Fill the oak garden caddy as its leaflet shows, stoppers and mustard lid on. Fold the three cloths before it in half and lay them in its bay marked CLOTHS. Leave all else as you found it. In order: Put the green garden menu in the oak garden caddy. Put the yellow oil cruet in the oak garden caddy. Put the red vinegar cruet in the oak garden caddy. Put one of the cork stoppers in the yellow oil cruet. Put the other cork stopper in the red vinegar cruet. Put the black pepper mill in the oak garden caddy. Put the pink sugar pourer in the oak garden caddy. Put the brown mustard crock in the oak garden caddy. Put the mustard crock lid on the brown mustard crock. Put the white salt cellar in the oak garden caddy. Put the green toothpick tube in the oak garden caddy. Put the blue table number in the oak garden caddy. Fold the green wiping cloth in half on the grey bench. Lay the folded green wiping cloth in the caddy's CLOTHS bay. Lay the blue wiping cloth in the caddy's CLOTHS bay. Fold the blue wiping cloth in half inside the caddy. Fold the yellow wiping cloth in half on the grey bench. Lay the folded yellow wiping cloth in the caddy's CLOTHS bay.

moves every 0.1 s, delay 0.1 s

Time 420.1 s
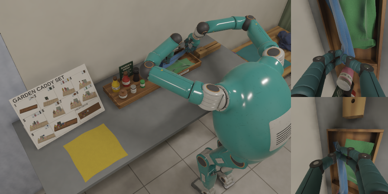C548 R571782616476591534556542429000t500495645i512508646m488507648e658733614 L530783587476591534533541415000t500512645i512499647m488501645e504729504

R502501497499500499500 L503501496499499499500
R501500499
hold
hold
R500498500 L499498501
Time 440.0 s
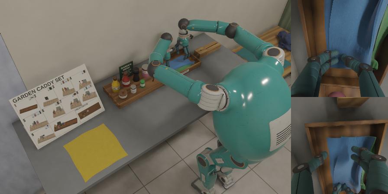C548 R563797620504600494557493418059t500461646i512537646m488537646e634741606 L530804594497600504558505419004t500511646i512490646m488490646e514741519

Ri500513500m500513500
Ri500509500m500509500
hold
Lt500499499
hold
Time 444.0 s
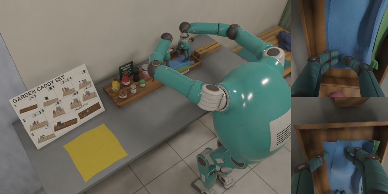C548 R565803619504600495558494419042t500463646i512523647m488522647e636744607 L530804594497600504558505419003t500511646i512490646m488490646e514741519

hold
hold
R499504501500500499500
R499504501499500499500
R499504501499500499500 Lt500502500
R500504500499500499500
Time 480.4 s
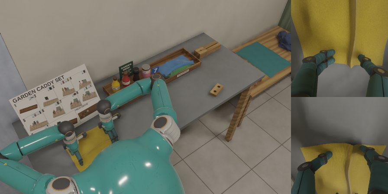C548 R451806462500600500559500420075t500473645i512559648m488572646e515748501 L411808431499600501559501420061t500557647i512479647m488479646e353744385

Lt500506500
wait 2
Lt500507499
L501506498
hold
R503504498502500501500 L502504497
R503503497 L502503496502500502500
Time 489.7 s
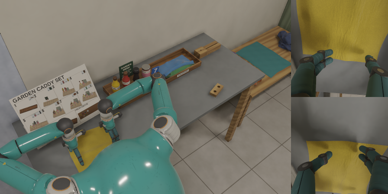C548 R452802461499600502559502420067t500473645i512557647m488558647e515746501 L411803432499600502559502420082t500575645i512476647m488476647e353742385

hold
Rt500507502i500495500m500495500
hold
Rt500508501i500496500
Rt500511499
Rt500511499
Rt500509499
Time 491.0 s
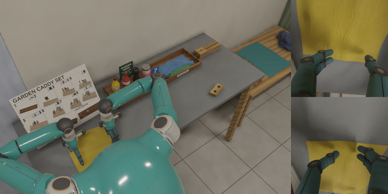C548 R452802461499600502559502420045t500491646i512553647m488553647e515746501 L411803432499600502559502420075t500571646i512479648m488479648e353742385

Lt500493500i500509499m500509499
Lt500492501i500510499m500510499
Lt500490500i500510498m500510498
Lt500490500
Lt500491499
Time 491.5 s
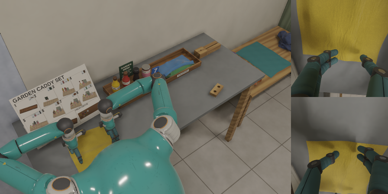C548 R452802461499600502559502420045t500491646i512553647m488553647e515746501 L411803432499600502559502420051t500559646i512491647m488491647e353742385

Lt500493500
Lt500496500
hold
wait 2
R500501500 L499501501500501500500
R500502499499502500500 L499502502500502500500
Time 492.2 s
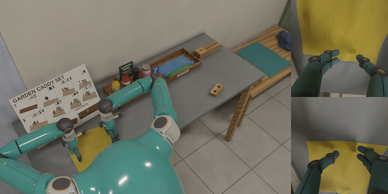C548 R452802461499600502559502420045t500491646i512553647m488553647e515746501 L411803432499600502559502420043t500552646i512492646m488492646e353742385

R501503499499503500500 L499503503500502500500
R501504499500504500500 L499504503500503500500
R501505500500505500500 L499504504500505500500
R501506499500505500500 L499505504500505500500
R501507500500504500500 L499507503500504500500
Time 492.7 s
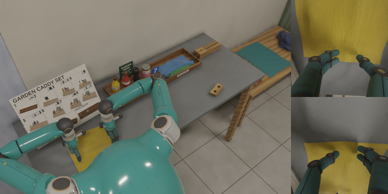C548 R453804461499600501554502416045t500491646i512553647m488553647e516747501 L410805434499600502554502416043t500552646i512492646m488492646e353743386

R501507499 L499507502500503500500
R500506500 L499507501
R500505500 L500505501
R500504500 L500504500
L500503500
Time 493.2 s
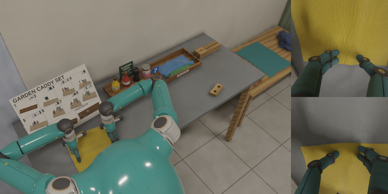C548 R453807461499600501552502414045t500491646i512553646m488553647e516749500 L410808435499600502551502414043t500552646i512492646m488492646e353745386

R500504500 L500503500
hold
hold
hold
R500503500499500500500 L500503500499500499500
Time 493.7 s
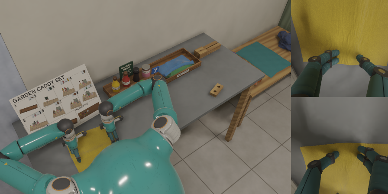C548 R453807461499600500552501414045t500491646i512553646m488553647e516749500 L410808435499600502551502414043t500552646i512492646m488492646e353745386

R500503500497500499500t500500499 L500503500498500498500
R500503500
R500503499499500499500
R500502499t500499501 L501503499
R500502499500500500500t500499502
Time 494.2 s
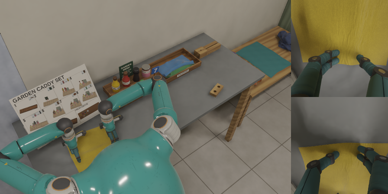C548 R453807461501600498551497414045t500491644i512553647m488553647e516749500 L410808435501600500551500414043t500553646i512492646m488492646e353745386

Rt500497502i500491500m500491500
Rt500499501i500486500m500486500
Rt500499501i500486500m500486500
Ri500487500m500488500
Rt500499502
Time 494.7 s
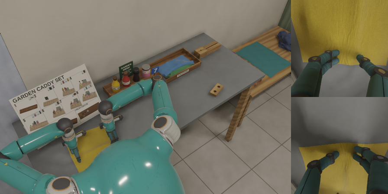C548 R453807461501600498551498414032t500491645i512541647m488539647e516749500 L410808435500600500551500414043t500553646i512492646m488492646e353745386

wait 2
Rt500498501
Rt500498500
Rt500497499
hold
Rt500497499
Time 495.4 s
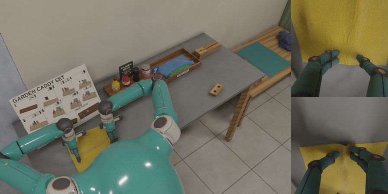C548 R453807461501600498551498414027t500491645i512535647m488534647e516749500 L410808435500600500551500414043t500553646i512492646m488492646e353745386

hold
Rt500500501
R500503500499500499500t500501501
R500504501498500499500t500502501
R500504500498500499500t500502501
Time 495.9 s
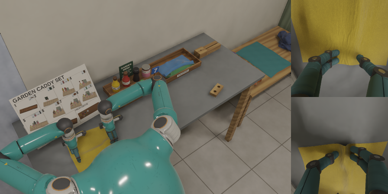C548 R453807461502600496551496414027t500491645i512535647m488534647e516749500 L410808435501600500551500414043t500553646i512492646m488492646e353745386

Rt500502502
hold
Rt500500502
Lt500488500
Rt500498501 Lt500481500
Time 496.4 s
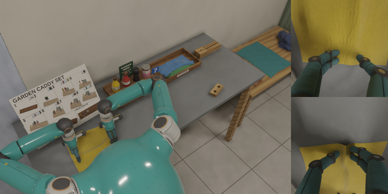C548 R452806461502600496551496414025t500492646i512534647m488534647e516749500 L410808435500600500551500414042t500551646i512492646m488492646e353745386

Rt500497500 Lt500481500
Rt500496499
Rt500495498
hold
hold
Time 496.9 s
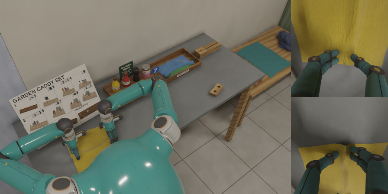C548 R453807461502600496551495414027t500489644i512533646m488534647e516750500 L410808435501600500551500414028t500537646i512491646m488491646e353745386

Rt500498502
Rt500504502
Rt500508501
hold
Rt500508500
Rt500505501
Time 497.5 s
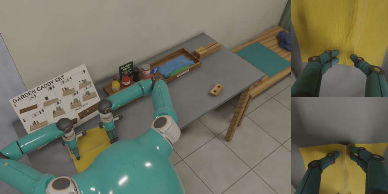C548 R452807461502600496551496414024t500493645i512534647m488534647e516749500 L410808435501600500551500414028t500537646i512491646m488491646e353745386

Rt500502501
R502505497500500500500t500498500
R502505497501500500500t500494498
Rt500496497
Rt500496497
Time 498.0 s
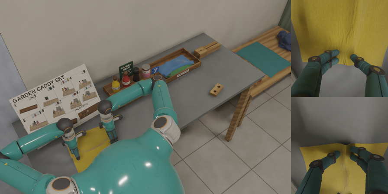C548 R452807461501600498551498414024t500492645i512533646m488534647e516749500 L410808435501600500551500414028t500537646i512491646m488491646e353745386

Rt500496498
Rt500499501
Rt500501502 Lt500489499
Lt500487500
Lt500487500
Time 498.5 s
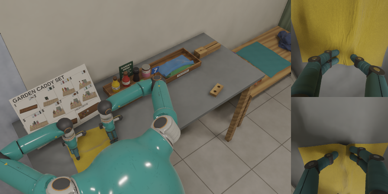C548 R453807461502600497551497414026t500490644i512533646m488534646e516749500 L410808435501600500551500414026t500534646i512491647m488491646e353745386

Rt500501501 Lt500487499
Rt500502502 Lt500486499
Rt500503502
Rt500503502
R501505499499499500500 Lt500489498
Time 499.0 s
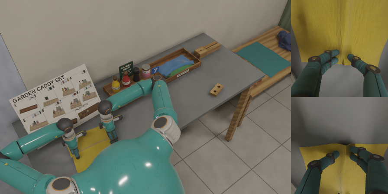C548 R452807461501600498551498414025t500492646i512534647m488534647e516749500 L410808434501600499551499414020t500528647i512491647m488491647e353745386

Rt500501500
Rt500499499
Rt500498497
R501505498t500496497
Rt500496497
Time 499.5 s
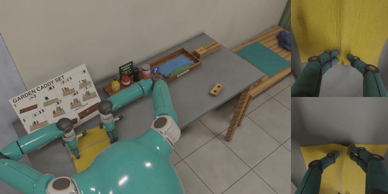C548 R453807461501600498551498414025t500491645i512533646m488534647e516749500 L410808434501600499551498414019t500527647i512491647m488491647e353745386

Rt500498499i500492500m500491500
Rt500501501i500493501m500493501
Rt500502502m500493501
Rt500502502i500493501m500492501
Ri500492500m500491500
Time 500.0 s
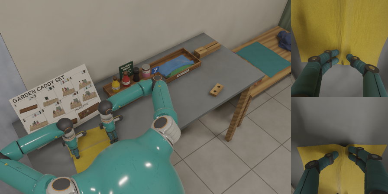C548 R453807460501600497552496415023t500489645i512529647m488530647e516749500 L410808434501600499551499414018t500526647i512491647m488491647e353745386

Ri500491500m500490499
Ri500490499m500489499
Ri500490499m500489499
Rm500493499
hold
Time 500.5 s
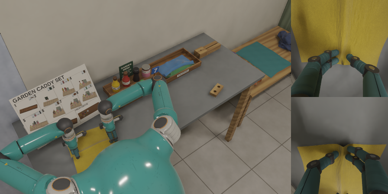C548 R453807460501600497552496414016t500489646i512526648m488520648e516749500 L410808434501600499551499414018t500526647i512491647m488491647e353745386

Ri500490499
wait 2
R499504503500500500500 L498504503498499499500
L498503503496499498500
R499504503500500500500
hold
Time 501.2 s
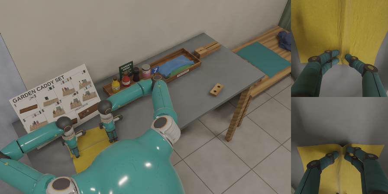C548 R453807460502600496552495415014t500490645i512524648m488519647e516749500 L410808435503600496552495414010t500520646i512492646m488493646e354745386

hold
Ri500494499m500493500
Ri500491499m500492499
Rm500491499
Ri500491499m500490498
Ri500491499m500491498
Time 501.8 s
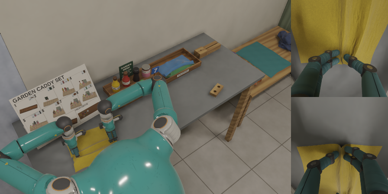C548 R453807460502600495552495415009t500490645i512518647m488515647e516749500 L410808435503600496552495414009t500519646i512492646m488493646e354745386

Ri500491499m500492499
Ri500491499m500494499
Ri500490498
hold
hold
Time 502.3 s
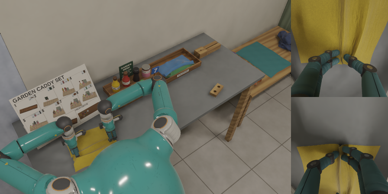C548 R453807460502600496552495415004t500490646i512513647m488510647e516749500 L410808435503600496552495414009t500519646i512492646m488493646e354745386

hold
L499503501499501500500
L499503501498501499500
L499503500
Rt500501500
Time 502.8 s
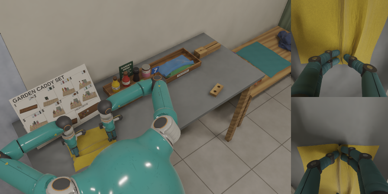C548 R453807460502600496552495415002t500490645i512511647m488509646e516749500 L410808435504600495551493414009t500519646i512493646m488494646e354745387

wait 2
Rt500502501 Lt500489499
hold
Lt500490499
hold
Rt500498500
Rt500497500
Rt500495499
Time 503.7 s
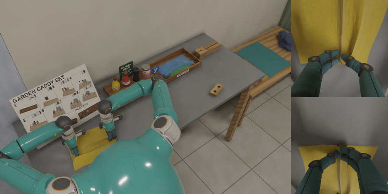C548 R453807460501600496552496415000t500492645i512508646m488509646e516749500 L410808435504600495551493414004t500513646i512491646m488493646e354745386

Rt500494499
Rt500494500
Rt500498501
Rt500502502
Rt500503502
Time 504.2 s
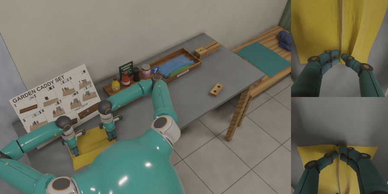C548 R453807460502600496552496415001t500489645i512507646m488507646e516749500 L410808435504600495551493414004t500513646i512491646m488493646e354745386

Rt500501501i500498501m500497501 Lt500498499i500503500m500503501
R501502500t500504501i500497501m500496501 Li500504500
Rt500505500i500496500m500495500 Lm500504500
Rt500503500i500495500m500494499 Li500505500m500505500
Rt500501499i500494500m500493499 Lt500497499i500505500m500505500
